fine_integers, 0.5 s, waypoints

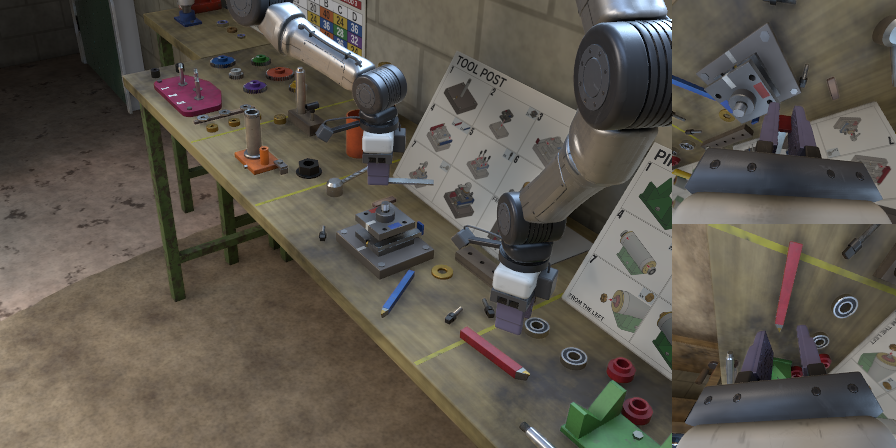R -26 -355 101, 0 0 -100, 91 42 0, 32. L 34 55 130, 2 0 -100, 66 75 1, 15. Base. Camera -717 -904 818, 47 69 -55, 82 -57 -1
-2617,-35546,10137,-16931,-26403,-15,3235,3448,5491,12971,10980,29256,97,1505,0,0,0

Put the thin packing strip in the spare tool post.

-2780,-38408,6223,-21448,-22861,-27,3235,-3098,6962,10648,4728,30945,41,47,2,-6,-1
